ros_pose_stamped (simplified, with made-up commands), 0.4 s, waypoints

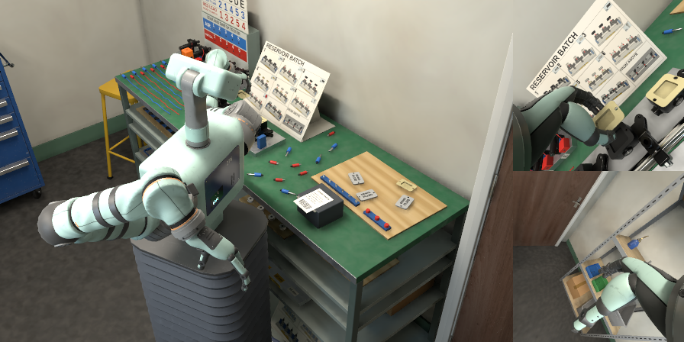R 353 -433 504, 0 0 -100, 100 0 0, 81, tips 13 -10 103, 18 89 104, 3 90 105. L -262 711 168, 1 -1 -100, -46 -89 0, 39, tips 13 -13 104, 20 -65 106, 6 -65 105. Base. Camera 768 -1016 1284, -39 69 -60, 88 46 -4
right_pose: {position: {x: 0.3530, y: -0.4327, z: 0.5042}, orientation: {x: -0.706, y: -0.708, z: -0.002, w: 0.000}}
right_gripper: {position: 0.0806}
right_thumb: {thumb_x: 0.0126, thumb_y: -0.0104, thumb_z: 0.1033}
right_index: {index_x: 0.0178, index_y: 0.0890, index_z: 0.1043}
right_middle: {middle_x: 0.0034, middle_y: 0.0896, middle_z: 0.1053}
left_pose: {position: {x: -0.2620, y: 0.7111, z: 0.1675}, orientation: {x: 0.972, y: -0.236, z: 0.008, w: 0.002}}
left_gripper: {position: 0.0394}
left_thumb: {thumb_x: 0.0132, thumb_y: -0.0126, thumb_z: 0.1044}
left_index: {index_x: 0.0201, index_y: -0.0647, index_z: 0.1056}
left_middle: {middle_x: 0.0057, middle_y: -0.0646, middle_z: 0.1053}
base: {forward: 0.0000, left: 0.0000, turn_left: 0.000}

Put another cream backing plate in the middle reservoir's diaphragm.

right_pose: {position: {x: 0.3532, y: -0.4327, z: 0.5044}, orientation: {x: -0.706, y: -0.708, z: -0.001, w: 0.001}}
left_pose: {position: {x: -0.2895, y: 0.7160, z: 0.1452}, orientation: {x: 0.979, y: -0.202, z: 0.001, w: 0.003}}
left_gripper: {position: 0.0245}
left_thumb: {thumb_x: 0.0127, thumb_y: -0.0154, thumb_z: 0.1047}
left_index: {index_x: 0.0198, index_y: -0.0637, index_z: 0.1051}
left_middle: {middle_x: 0.0056, middle_y: -0.0637, middle_z: 0.1055}
